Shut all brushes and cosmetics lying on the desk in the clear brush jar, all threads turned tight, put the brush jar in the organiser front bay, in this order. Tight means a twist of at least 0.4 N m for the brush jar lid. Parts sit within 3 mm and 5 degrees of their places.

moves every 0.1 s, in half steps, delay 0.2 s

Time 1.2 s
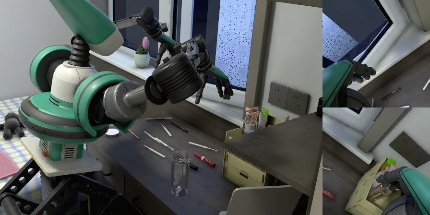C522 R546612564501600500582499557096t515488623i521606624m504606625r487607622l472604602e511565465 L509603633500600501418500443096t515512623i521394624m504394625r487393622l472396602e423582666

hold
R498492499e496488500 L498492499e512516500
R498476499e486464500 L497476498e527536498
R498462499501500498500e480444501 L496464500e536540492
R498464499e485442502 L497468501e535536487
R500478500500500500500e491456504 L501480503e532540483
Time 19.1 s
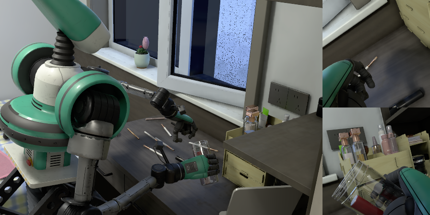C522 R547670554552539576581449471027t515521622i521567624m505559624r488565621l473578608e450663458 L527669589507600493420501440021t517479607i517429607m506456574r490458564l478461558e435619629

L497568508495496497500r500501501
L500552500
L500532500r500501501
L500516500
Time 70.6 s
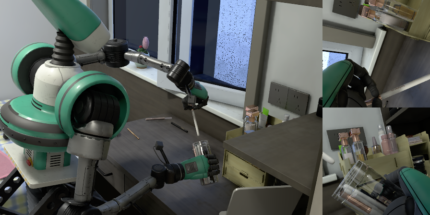C522 R547670554552539576581449471028t516521623i521568624m505559624r488564621l473578608e450663458 L532630577482585549407501464000t518464606i519447608m506455563r490458557l478458551e459586608

hold
hold
L503506492
L505516484
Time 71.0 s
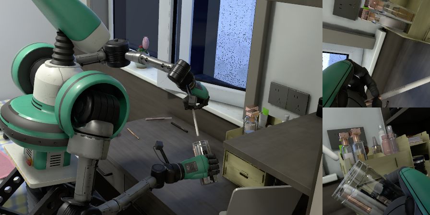C522 R547670554552539576581449471028t516521623i521568624m505559624r488564621l473578608e450663458 L532629576482585549407501464000t518464606i519447608m506456567r490458560l478459554e460586607

L512536470
L515552458
L519562448
L519564448
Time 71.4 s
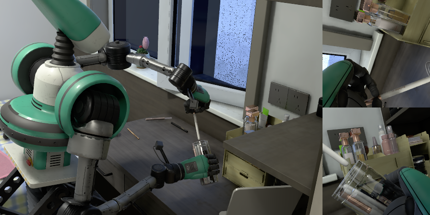C522 R547670554552539576581449471028t516521623i521568624m505559624r488564621l473578608e450663458 L533633573482585549407500464000t518464606i519447608m506456568r490458560l478460554e462588604

L514556459t501497499
L508540472e510536470
L504520486m500500499r500500499e505528484
L500506496500500500500i500503499
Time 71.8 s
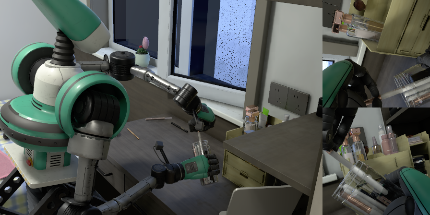C522 R547670554552539576581449471028t516521623i521568624m505559624r488564621l473578608e450663458 L537646563481585549407500464000t518464606i519447608m506456568r490458560l478460554e466595593

L500500500
Lm500500501r500500501
Lt500498499i500502499m500500501
L498498503t500499500i500501500r500501500
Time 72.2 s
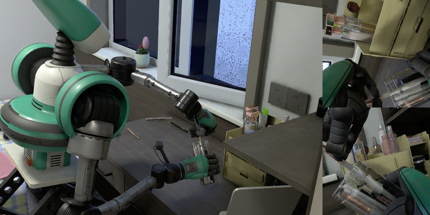C522 R547670554552539576581449471028t516521623i521568624m505559624r488564621l473578608e450663458 L538649561482585549407501464000t518464606i519447608m506456567r490458559l478460554e467599591

Rt500528494m500491496l501498500 L497494505t500501500i500499500m500500499r500500499
L497488508t500502500i500498500
L494482513500498500500t500503500i500498500
L488476533499494497500t500505500i499492499m500500502r500500502l500500501
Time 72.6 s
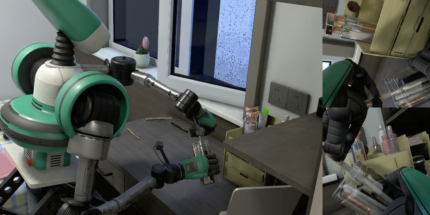C522 R547670554552539576581449471028t516521623i521568624m505559624r488564621l473578608e450663458 L538649561482585549407501464000t518464607i519446609m506456567r490459560l478460554e466599592

L480474556497490493500t499510500i498488499r500501504l501501503
L474488585493482488500t499508501r500501505l501501504
L467508607491472485500t499504500i499494500m500500502r500502503l501501503e456508586
L461522620490468482500m500500505r500500502l500500502e447514590
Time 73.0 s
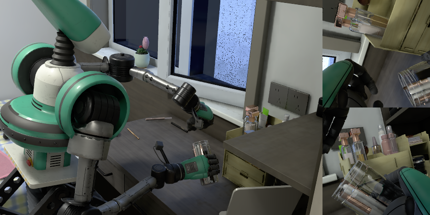C522 R547670554552539576581449471028t516520623i521568624m505559624r488564621l473578608e450663458 L535644568482586548408503460008t518470606i518439608m506456568r490459561l478460555e464597599

L459526626491466480500i500499500r500500502e436518587
L458530628490464479500m500500504l500500501e431522581
L458528628490464479500e427520572
L457530625489464481500e426522564
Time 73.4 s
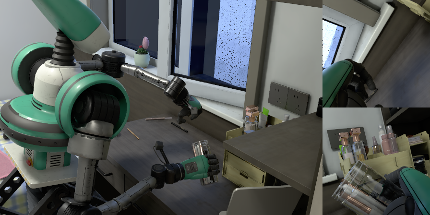C522 R547671554552539576581449471028t516520623i521568624m505559624r488564621l473578608e450663458 L528647589484591538418509444015t517474607i517433608m506456572r490460565l479461559e453600618

L457528625489464481500e424518556
L456530627490464479500e422518547
L456530627491464480500e422516540
L456530627490464479500e426514533
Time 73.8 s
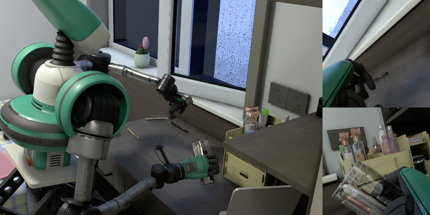C522 R547670554552539576581449471028t516520623i521568624m505559624r488564621l473578608e450663458 L519655619490596525441515421015t517474607i517432608m506456574r490460566l479461559e436605633

L456530627490464479500e430512527
L455530626489464481500e435510520
L456528624490466479500e443508515
L456530624490466479500e450508511
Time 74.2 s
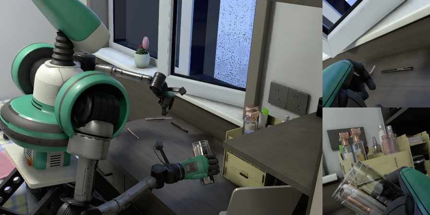C522 R547670554552539576581449471028t516520623i521568624m505559624r488564621l473578608e450663458 L511661643499599516463515408015t517474607i517432608m506456574r490460566l479461559e420608640

L456532624490464479500e460508507
L456530624490464479500
L455534618490466479500
L460538603492470483500
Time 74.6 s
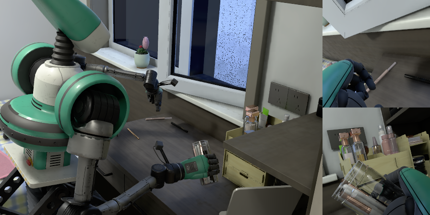C522 R547670554552539576581449471028t516520623i521568624m505559624r488564621l473578608e450663458 L501668673512599508494509401015t517474607i517432608m506456574r490460566l479461559e409609643

L470548580494476487500
L483560549497486491500
L493566522499494494500e515520491
L500556504e517516492
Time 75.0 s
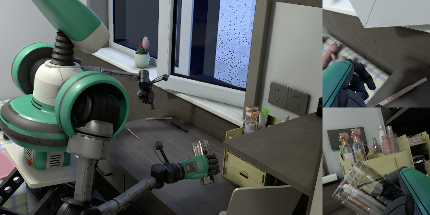C522 R547670554552539576581449471028t516520623i521568624m505559624r488564621l473578608e450663458 L493677695523597505517501401015t517474607i517432608m506456574r490460566l479461559e406613642

L501536498
L499518497
hold
Rt501529493l499498500 L501500498
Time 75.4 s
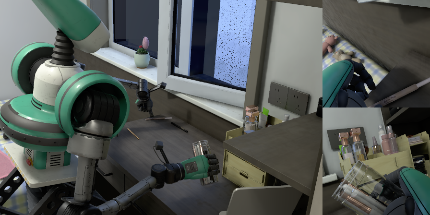C522 R547670554552539576581449471028t516520623i521568624m505559624r488564621l473578608e450663458 L492688698526597505520500402015t517474607i517432608m506456574r490460566l479461559e409617641

hold
hold
L499506502
L500514504
L500524504
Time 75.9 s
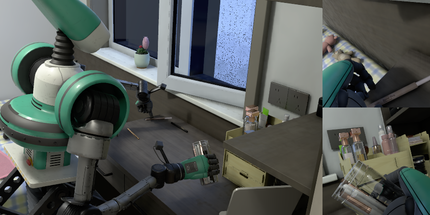C522 R547670554552539576581449471028t516521623i521568624m505559624r488564621l473577608e450663458 L492689698526596505520500402015t517474607i517432608m506456574r490460566l479461559e409617641

L500526504
L500522504
L502516501
hold
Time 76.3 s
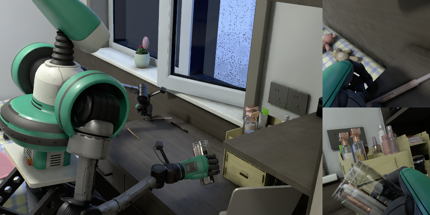C522 R547670554552539576581449471028t516521623i521568624m505559624r488564621l473577608e450663458 L492694699526597505520500402015t517474607i517432608m506456574r490460566l479461559e411619640

hold
Rl500497500
Lt501500501
Lt501498501i500502501
Lt500496500i500505500
Lt500495500
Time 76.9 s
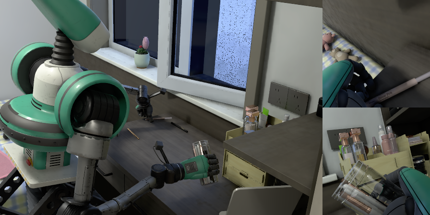C522 R547670554552539576581449471028t516521623i521568624m505559624r488564621l473577608e450663458 L493695699526596505520500402014t517474606i517433607m506456574r490460566l479461559e412620639

Lt500496500i501505500
Li500505500
hold
Lt500498500i500505500
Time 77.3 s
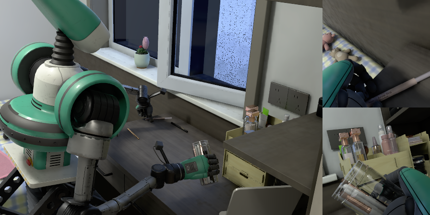C522 R547670554552539576581449471028t516521623i521568624m505559624r488564621l473577608e450663458 L493695699526596505520500402008t517470606i518437607m506456574r490460566l479461559e412620639

Lt500497500i501505500
Lt500497500
Lt500496500i501504500
Lt500501500i499500500
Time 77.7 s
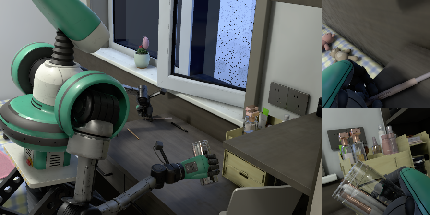C522 R547670554552539576581449471028t516521623i521568624m505559624r488564621l473577608e450663458 L493695699526596505520500402002t518467606i519444607m506456574r490460566l479461559e412620639

Lt500499499i500502499m500500499r500500499l500500499
Lt500497498i500504497m500500497r500500497l501500497
L498504499t501496498i501504498
L498502499t500495499i501504499m500500497r500500497
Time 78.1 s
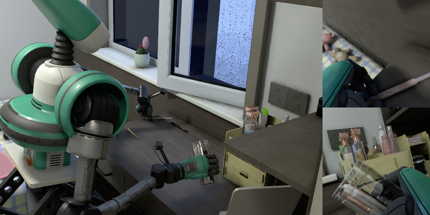C522 R547670554552539576581449471028t516521623i521568624m505559624r488564621l473577608e450663458 L493695699526596505520500402001t518466606i519445607m506456574r490460566l479461559e412620639

L498494499i501505499m500500497r500500497l501500498
L499484497m500500497l500500498
L504466491501504503500m500500497r500500497l500500498
L509450479502508504500t500497499i500503499m500500497r500500497l500500498
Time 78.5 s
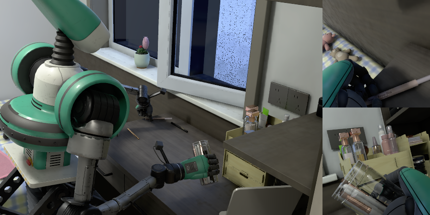C522 R547670554552539576581449471028t516521623i521568624m505559624r488564621l473577608e450663458 L493694699526597505520500402000t518465606i519446608m507456570r490460562l479461556e411620639

L517440451505516508500t501498499i500502499m500500497r500499498l500499499
L526438426507522514500m500500499e488472511
L534436407508528517500t501497499i501503498r499498500l500499500e498470511
L537436398510532518500
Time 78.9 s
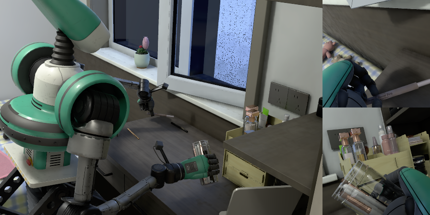C522 R547670554552539576581449471028t516521623i521568624m505559624r488564621l473577608e450663458 L495684692522597506511503401000t518465606i519446608m507456566r491460559l479460554e408616641

L539436392510534518500t500496498i500504497m500500499r500499499l500499499
L537436391509534520500t500495498m500499498r500499498
L537436391509534520500i501505497l500499498e533476497
L539436392509534520500m500499498r500499498e541474496
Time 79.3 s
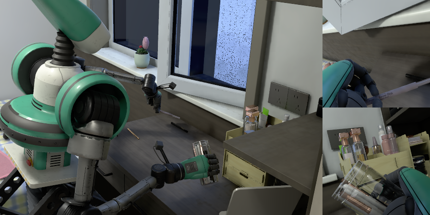C522 R547670554552539576581449471028t516521623i521568624m505559624r488564621l473577608e450663458 L502670670511599510487511401000t518465606i519446608m507456566r490458558l478459553e408611643

L540436390509534520500t501495497e549476491
L538440389509534520500e554478487
L538442389510534518500e560476481
L538448386511534519500t500496498i500504498m500500499e566476476
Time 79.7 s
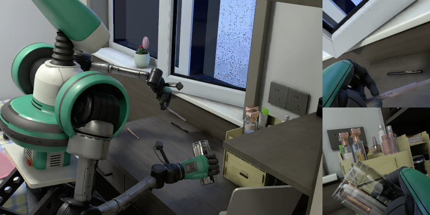C522 R547670554552539576581449471028t516521623i521568624m505559624r488564621l473577608e450663458 L509657647499599516461514409000t518465606i519446608m507455563r490457556l478458551e417606641

L539450385510534521500t500497499i500503499m500501500e570474469
L537454384509534520500t500498499i500502499m500501502r500501502l501501501e572474463
L537456383509536520500m500501503l501501502e574474455
L537456383510536521500m500500503r500501503e574472448
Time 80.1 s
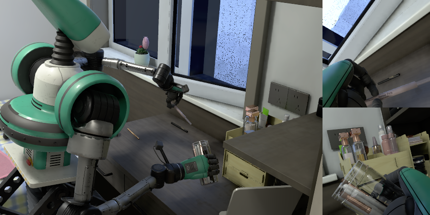C522 R547670554552539576581449471028t516521623i521568624m505559624r488564621l473577608e450663458 L517646623490596526437514423000t518465606i519446608m507455563r490457556l478458551e431601636

L537454384510536521500l500500502e572470440
L537456383510536518500e566470435
L535458387508534517500e562470430
L531462396508530517500e551472433
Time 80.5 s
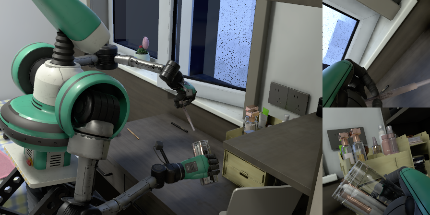C522 R547670554552539576581449471028t516521623i521568624m505559624r488564621l473577608e450663458 L525636598484592537418508444000t518465606i519445608m507456566r490458559l479459554e446595625

L522470421506524513500m500500501
Rt500528493i500484496r500494498l501498500 L514480449505516508500
L506490475501508503500
L502496494
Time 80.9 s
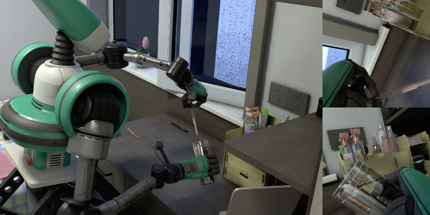C522 R547670554552539576581449471028t516521623i521568624m505559624r488564621l473577608e450663458 L531629579482587546408501462000t518465606i519445608m507456567r490458560l478459554e458589611

hold
hold
hold
hold
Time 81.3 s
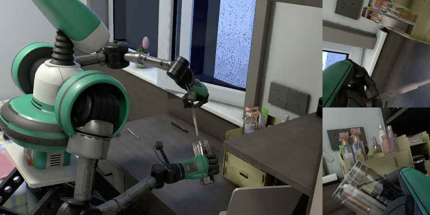C522 R547670554552539576581449471027t516521622i521568624m505559624r488564621l473577608e450663458 L532628577483587546407501464000t518465606i519445608m507456567r490458560l478459554e459588609

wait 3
L503500492
L505504484
L508510477e511492479
L511520469e516496472
L515536462e517508466
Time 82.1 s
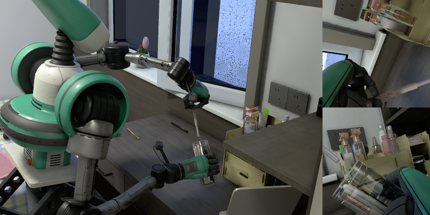C522 R547670554552539576581449471027t516521622i521568624m505559624r488564621l473577608e450663458 L532629575483587546407501464000t518465606i519445608m507456567r490458560l478459554e460589607

L517552456e523524457
L518560454
L515564455
L512552463
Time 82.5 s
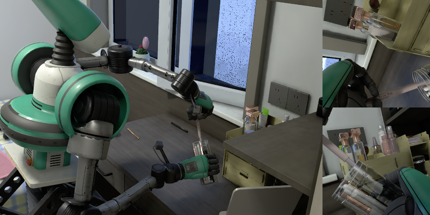C522 R547670554552539576581449471027t516521622i521568624m505559624r488564621l473577608e450663458 L536638567483587546407501464000t518465606i519445608m507456567r490458560l478459554e463590600

L509538475
L503520488
L499506497500500500500
hold
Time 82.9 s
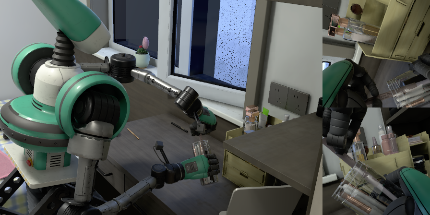C522 R547670554552539576581449471027t516521622i521568624m505559624r488564621l473577608e450664458 L538648560483587546407501464000t518465606i519445608m507456567r490458560l478459554e466596592

hold
L499496502t500499500
L498494503i500501500
Rt500528494m500491497l499498501 L498488506t500501500i500499500
L496482514t500501500i500498500
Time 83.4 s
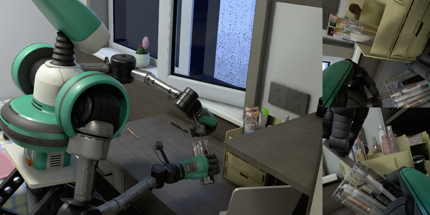C522 R547670554552539576581449471027t516521622i521568624m505559624r488564621l473577608e450664458 L538648560483587546407501464000t518465606i519445608m507456567r490458560l478459554e466597592

L490478534498498499500t500502500i500498500
L483478556496494495500t500505501i499493500m500500502r500500502l500500501
L479492584489488491500t499510502i498489500r500502503l501502503
L474510607484484487500t500507501m500501505r500502503l500501504
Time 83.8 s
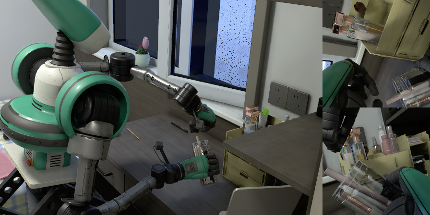C522 R547670554552539576581449471028t516520623i521568624m504559625r488564621l473578609e450664458 L537645563483587546407501464002t518467606i519444608m507456567r490458560l478459554e465595596

L471526622483482486500t499503499m500501505r500501503l501501503
L471534626482480484500t500499499l500500502
L470536628482480484500t500499499r500500502e418524587
L470536628482480484500r500500502l500500501e412520577
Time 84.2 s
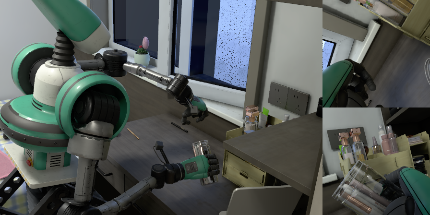C522 R547670554552539576581449471028t516520623i521568624m504559625r488564621l473578609e450664458 L533645581486592537411504455015t517475608i517434608m507456571r490460563l478461558e455598615

L468536627482480484500e409520567
L468538627481480485500e411522557
L470536628481480485500e410520547
L470536628482480484500m499500501e415518536
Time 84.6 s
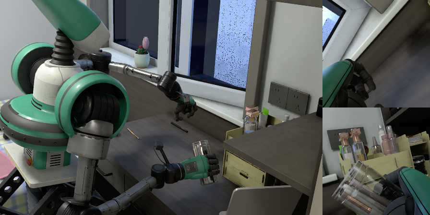C522 R547670554552539576581449471028t516520623i521568624m504559625r488564621l473578609e450663458 L526655611494598520420507440014t517474606i517433608m507457574r490460566l479461559e436604633

L468538627482480484500e421516527
L466538626480480483500e428514520
L466536626480480483500e435512515
Rm500491495l501498500 L467536624482480484500e449510510
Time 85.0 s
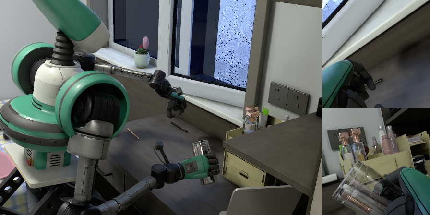C522 R547670554552539576581449471028t516520623i521568624m504559625r488564621l473578609e450663458 L520662634502600506429506430014t517474606i517433608m506457574r490460566l479461559e418607641

L471540619484480485500e465512503
L478542612484482485500e481514500
L496548590488488490500
L514556566493492493500
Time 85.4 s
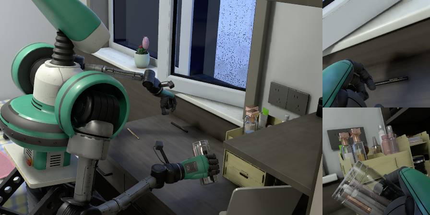C522 R547670554552539576581449471028t516520623i521568624m504559624r488564621l473578609e450663458 L514671664516598492443502418014t517474606i517433608m506457574r490460566l479461559e407610643

L531556544
L538558529
L534544517500500500500
L523530508
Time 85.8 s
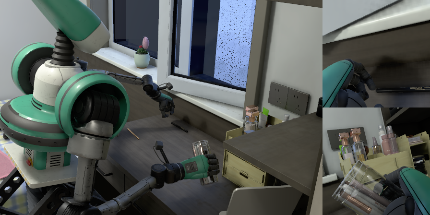C522 R547670554552539576581449471028t516520623i521568624m504559624r488564621l473578609e450663458 L516682680522597486448500414014t517474606i517433608m506457574r490460566l479461559e413615640

L513512501
hold
hold
L501500498
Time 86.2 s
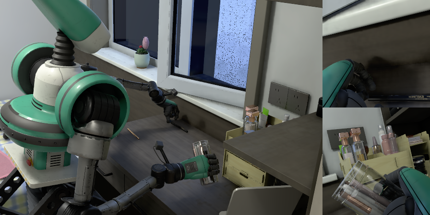C522 R547670554552539576581449471028t516520623i521568624m504559624r488564621l473578609e450663458 L521689683522596486448499414014t517474606i517433608m506457574r490460566l479461559e422619636

hold
L503504499
L506508502
L511516502
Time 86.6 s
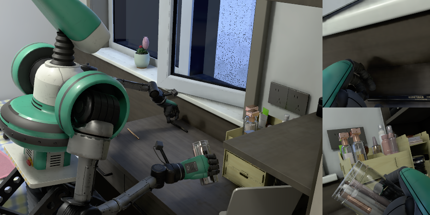C522 R547670554552539576581449471028t516520623i521568624m504559624r488564621l473578609e450663458 L521689683522597487448500414014t517474606i517433608m506457574r490460566l479461559e422619636

L511526502
L509528501
L503522502
L499512502
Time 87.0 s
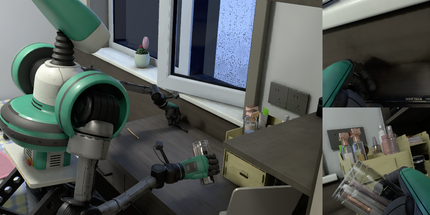C522 R547670554552539576581449471028t516520623i521568624m504559624r488564621l473578609e450663458 L523693684522597486448500414014t517474606i517433608m506457574r490460566l479461559e426620634

Li500499500
L498508499
hold
Li500499501
hold
